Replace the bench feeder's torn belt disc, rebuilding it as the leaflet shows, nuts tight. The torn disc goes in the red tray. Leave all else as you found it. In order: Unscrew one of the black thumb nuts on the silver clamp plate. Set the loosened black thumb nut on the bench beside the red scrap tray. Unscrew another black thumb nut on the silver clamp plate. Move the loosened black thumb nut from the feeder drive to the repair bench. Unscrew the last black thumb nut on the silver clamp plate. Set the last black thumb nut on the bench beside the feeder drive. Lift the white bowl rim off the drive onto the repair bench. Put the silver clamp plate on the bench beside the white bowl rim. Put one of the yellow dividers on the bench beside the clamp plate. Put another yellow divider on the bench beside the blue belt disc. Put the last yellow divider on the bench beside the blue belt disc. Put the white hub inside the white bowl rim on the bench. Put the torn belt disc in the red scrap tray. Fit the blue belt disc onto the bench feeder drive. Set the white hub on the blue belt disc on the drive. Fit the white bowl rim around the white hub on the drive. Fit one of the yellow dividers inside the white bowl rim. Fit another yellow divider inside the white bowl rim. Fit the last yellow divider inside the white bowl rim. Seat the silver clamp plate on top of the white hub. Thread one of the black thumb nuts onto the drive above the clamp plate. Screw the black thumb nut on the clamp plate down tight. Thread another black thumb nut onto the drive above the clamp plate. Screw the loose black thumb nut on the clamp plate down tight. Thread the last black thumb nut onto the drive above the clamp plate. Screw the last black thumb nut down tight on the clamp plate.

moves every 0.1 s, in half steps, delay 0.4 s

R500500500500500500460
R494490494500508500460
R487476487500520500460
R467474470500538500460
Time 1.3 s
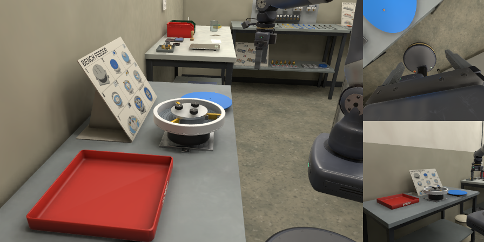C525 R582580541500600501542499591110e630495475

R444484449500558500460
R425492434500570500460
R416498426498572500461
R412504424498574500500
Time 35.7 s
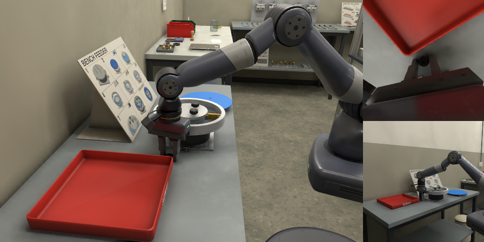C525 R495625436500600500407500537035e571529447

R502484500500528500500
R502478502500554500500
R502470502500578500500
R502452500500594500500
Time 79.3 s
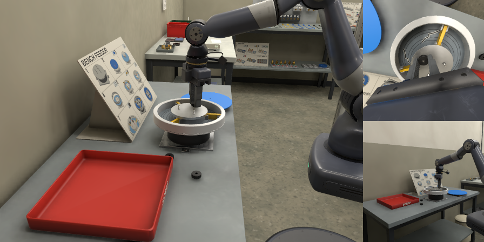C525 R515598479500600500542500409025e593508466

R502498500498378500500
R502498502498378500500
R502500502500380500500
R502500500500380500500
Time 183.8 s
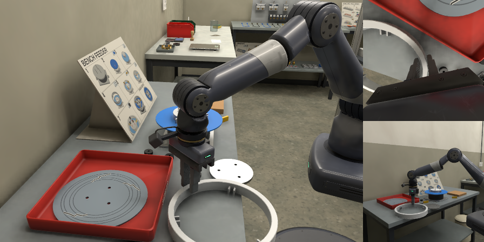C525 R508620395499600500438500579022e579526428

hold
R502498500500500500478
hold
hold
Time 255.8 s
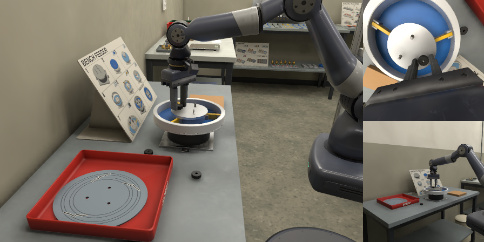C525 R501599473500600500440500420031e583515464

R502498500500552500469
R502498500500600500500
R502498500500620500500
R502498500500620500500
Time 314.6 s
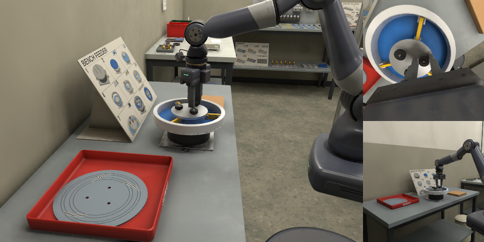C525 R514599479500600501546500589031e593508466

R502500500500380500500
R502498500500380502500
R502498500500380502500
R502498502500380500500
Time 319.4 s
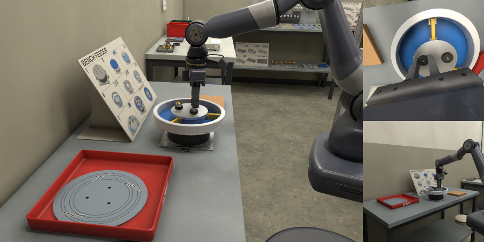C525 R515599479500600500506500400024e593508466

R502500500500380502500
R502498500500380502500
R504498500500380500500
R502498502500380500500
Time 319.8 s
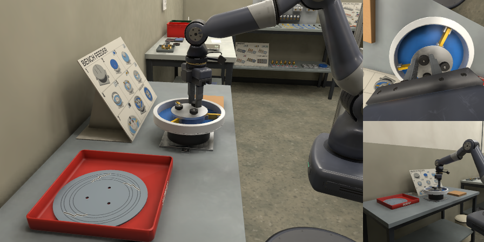C525 R515598479500600500560500420031e593508466

R502498500500380500500
R502498500500380500500
R502500500500382500500
R502500502498382502500
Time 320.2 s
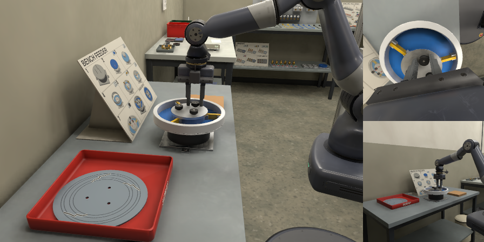C525 R515598479500600500599500486031e593508466

R502498500498380502500
R502498500500380500500
R502498500502380500500
R502498502500380502500
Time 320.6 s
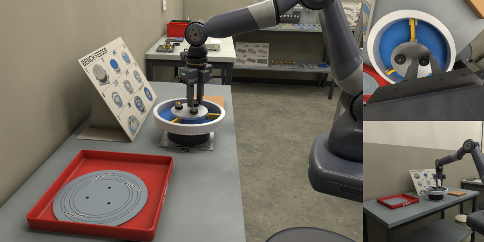C525 R515598479500600501572499569031e593508466

R502498500500380502500
R502498500500380500500
R502498500500380500500
R502500502500380502500
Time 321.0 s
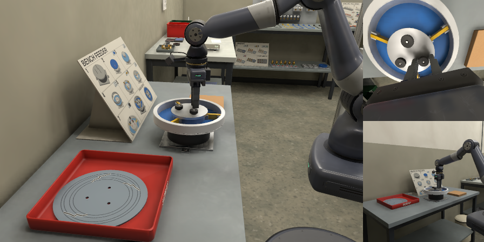C525 R514599479500600500481500598031e593508466

R504500502500380502500
R504498500500380500500
R502498500500380500500
R502498500500380502500
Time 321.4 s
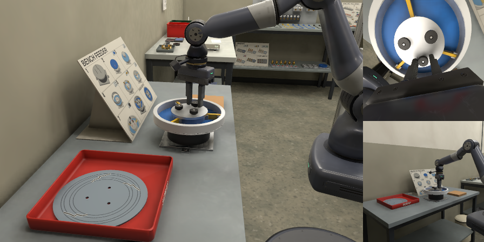C525 R514598479500600500411500546031e593508466

R502498500500380502500
R502498500500388502500
R502500500500428500500
R502498502500474500500
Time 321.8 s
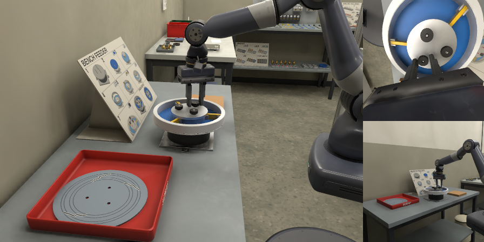C525 R515599479500600500405500470031e593508466

R502498502
hold
R502498500500508500469
R502498500500550500500
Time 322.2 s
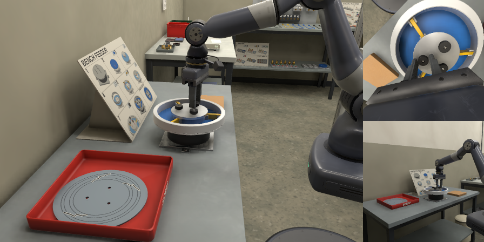C525 R515599479500600500461500408031e593508466

R502500500500596500500
R502500500500618500500
R502500500500620500500
R502500500500620500500
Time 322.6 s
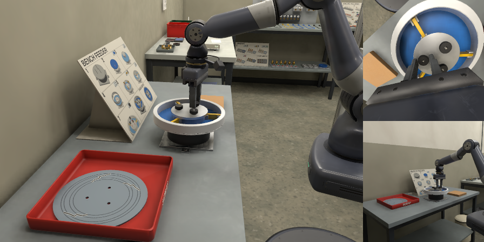C525 R515598479500600500460500408031e593508466

R500500500500620500500
R500500500500618498500
R500498500500620498500
R500498500500622500500
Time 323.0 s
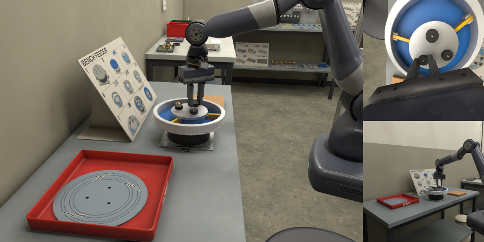C525 R515598479500600500412500453025e593508466

R498498500500620500500
R498498500498620500500
R498498500498620500500
R498498500500620500500
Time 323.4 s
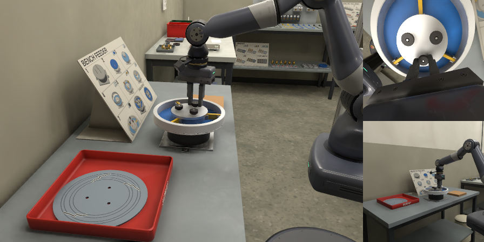C525 R515599479500600500413499550025e593508466

R498498500500618500500
R498498502500620500500
R498498502500620500500
R498498502500620500500
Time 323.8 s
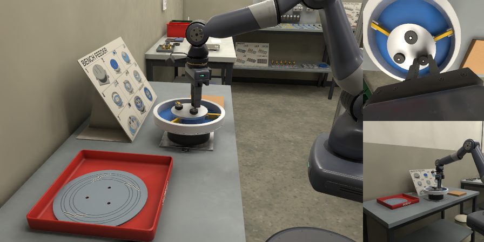C525 R515599479500600501486499599025e593508466

R498498502500622500500
R498498504500620500500
R500498504500620500500
R500498504500620500500
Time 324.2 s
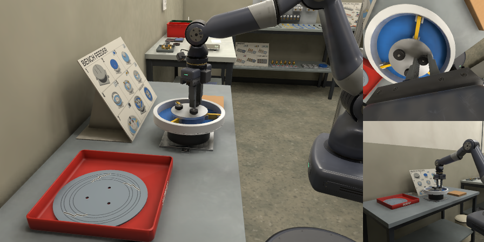C525 R515599478500600500567499574025e593508466

R500498504500620498500
R502498504500618498500
R502498504500620498500
R502498502500620498500
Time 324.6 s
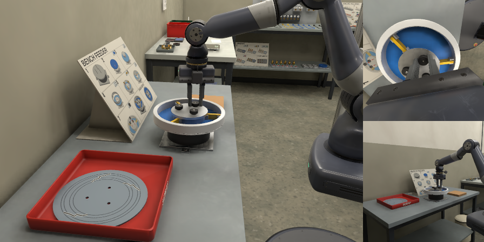C525 R515599478500600500600500493025e593508466

R502498502500612498500
R502498502500570498500
R502498502500526500500
hold
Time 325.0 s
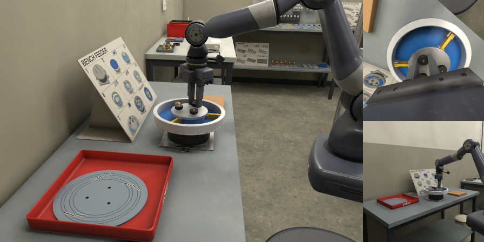C525 R515599478500600500557500418025e593508466

hold
R502498502500450500514
R502498502500400500506
R502498500500380500500
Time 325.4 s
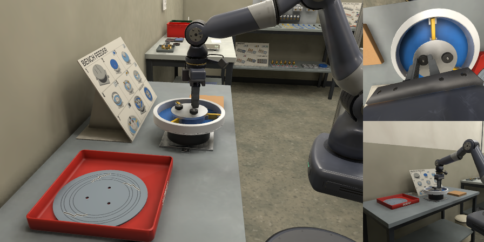C525 R514599479500600500506500400025e593508466

R502498500498380500500
R502498500498378500500
R502498500500380502500
R502498500500380502500
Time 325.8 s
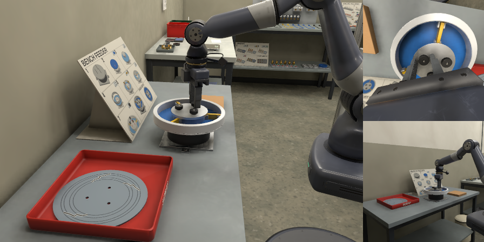C525 R514599479500600500541500409039e593508466

R504498500500378502500
R502500502500380500500
R502498502500380500500
R502500500500382500500
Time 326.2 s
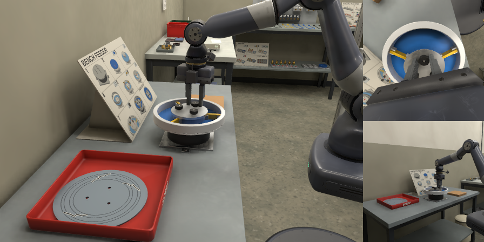C525 R514598479500600500597500475031e593508466

R502498500500380502500
R502498500500380502500
R504498500500378500500
R502498500500380500500
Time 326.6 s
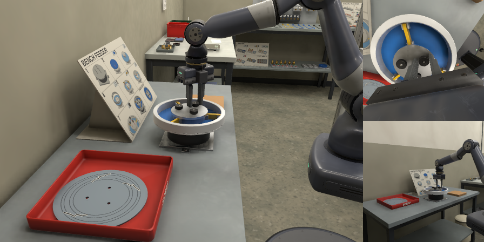C525 R514599479500600500580499560031e593508466

R502498500500380500500
R502500502500380500500
R502500502500380500500
R502498500500380502500
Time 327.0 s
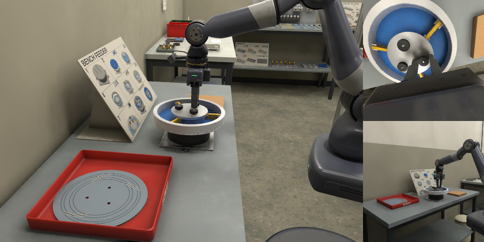C525 R515599479500600500502500600031e593508466

R502498500500382502500
R502498500500380502500
R502498500500380500500
R502498500500380500500
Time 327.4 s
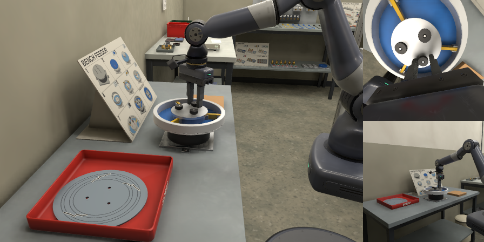C525 R514599479500600500423500564031e593508466

R502500502500380502500
R502500502500380502500
R504498500500390500500
R502498500500430500500
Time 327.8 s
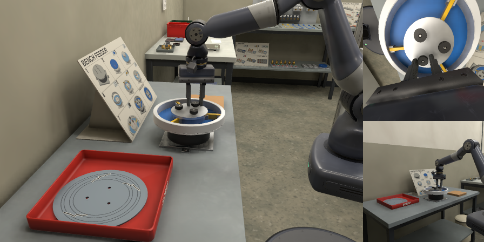C525 R514599479499600500400499491031e593508466

R502498500500474502500
hold
R502498500500500500500
hold
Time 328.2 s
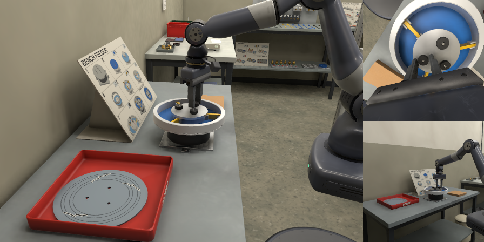C525 R515599479500600500452500412031e593508466

hold
R502498502500550500469
R502498502500600500500
R502498500500620500500
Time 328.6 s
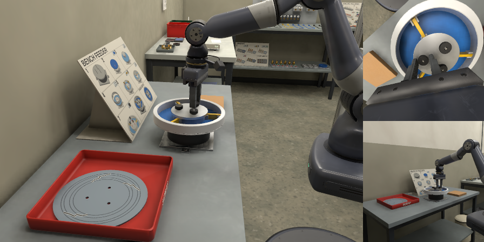C525 R514599479500600500462500407031e593508466

R502498500500620500500
R502498500500620500500
R502498498500620500500
R500498498500620498500
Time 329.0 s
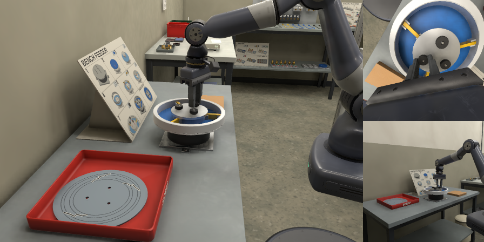C525 R515599479500600500432500427025e593508466

R500498498500622498500
R500498498498622500500
R498498500498620500500
R498498500500618500500
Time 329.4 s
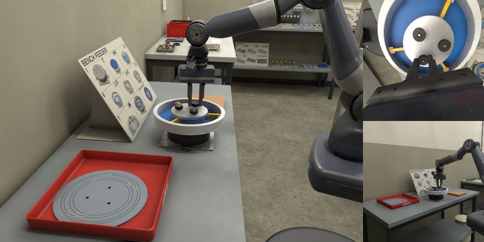C525 R515599479499600500400499507024e593508466

R498498500500618500500
R498498500500622502500
R498498500500622502500
R498498502500620500500
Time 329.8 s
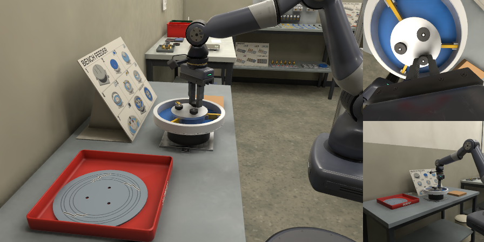C525 R515599479500600501444500583024e593508466

R498498502500620500500
R498498502500620500500
R498498504502622500500
R498498504502620500500
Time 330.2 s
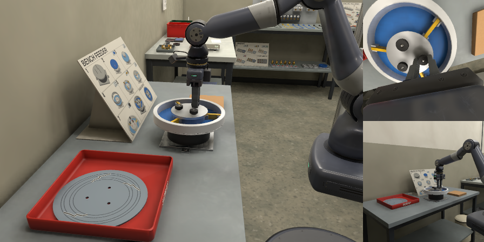C525 R515599479500600500518500598024e593508466

R500498504502618500500
R500498504500618498500
R500498504500620498500
R502496504500622498500
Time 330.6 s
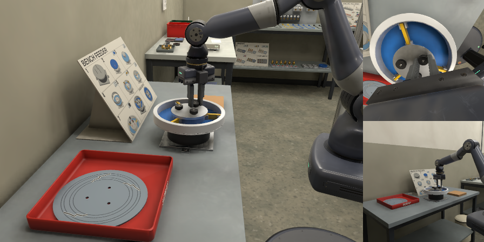C525 R515599478500600500593500536024e593508466

R502496504500620498500
R502496504500620498500
R502496502500612498500
R502496502500570500500
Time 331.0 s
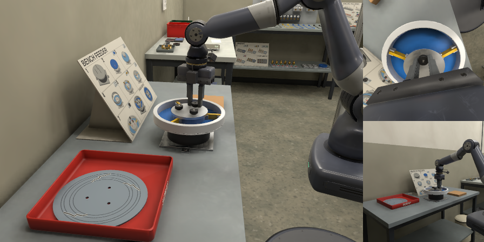C525 R515599478500600500587500451024e593508466

R502496502500524500500
hold
hold
R504496502500450500514
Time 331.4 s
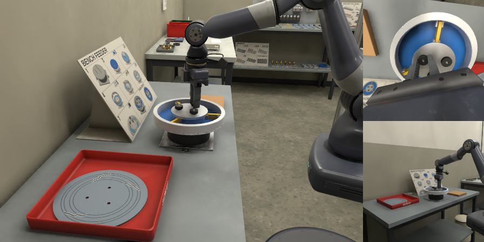C525 R514599479500600500517500401024e593508466

R504496502500400500507
R502498500500382500500
R502500500500380502500
R502500500500380502500
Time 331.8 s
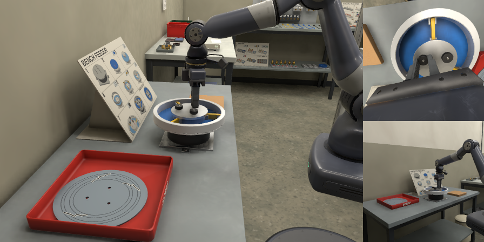C525 R514599479500600500507500400024e593508466

R502498500500380500500
R502498500500380500500
R502498500500380500500
R502498502500380500500
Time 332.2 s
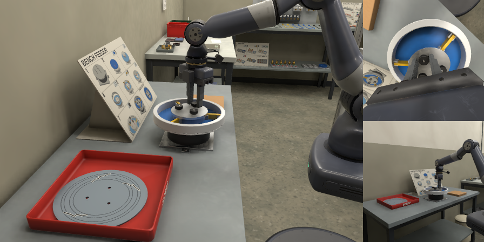C525 R514599479500600500577500436031e593508466

R502500500500380500500
R502500500500380500500
R502498500498380502500
R502498502498382502500
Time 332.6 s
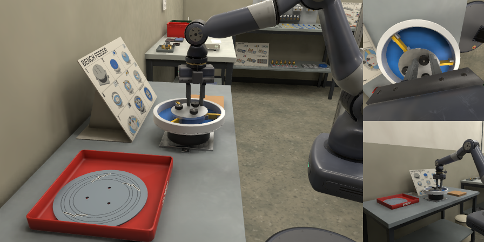C525 R515598479500600500598500519031e593508466

R504498502500380500500
R504498500502378500500
R502498500500380502500
R502498500500380502500
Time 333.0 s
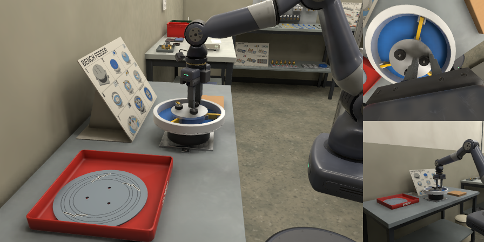C525 R514599479500600500546500589031e593508466

R502498500500380500500
R502498500500382500500
R502500502500380500500
R502500502500380502500
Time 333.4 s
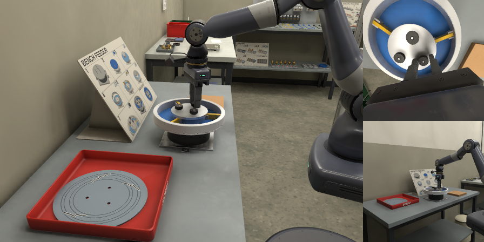C525 R515599479500600500469500595031e593508466

R502498500500380502500
R502498500500380502500
R502498500500380502500
R502498500500382500500
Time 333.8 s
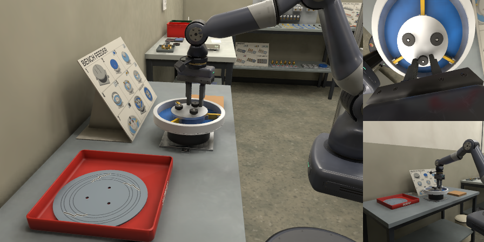C525 R515599479500600500403500525031e593508466

R502498502500390500500
R502500502500430502500
R502500500500474502500
R502498500
